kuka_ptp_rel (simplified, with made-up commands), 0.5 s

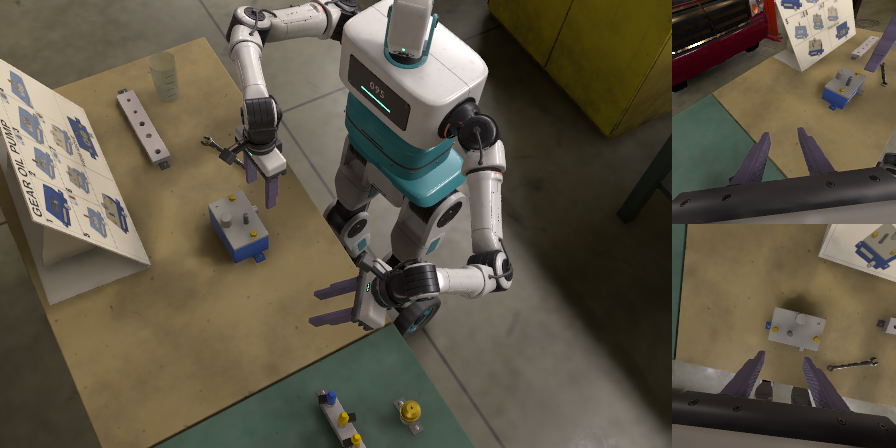R joints 114 3 -92 62 -69 101 66, 496 9 1158, 1 0 -100, -10 -99 0, 70. L joints 60 49 -18 85 -95 95 -28, 581 309 1154, 45 -54 -71, -77 -64 0, 50. Torso joints 402. Base. Camera 1066 788 2564, -39 -37 -85, -75 65 6

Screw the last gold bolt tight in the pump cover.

END
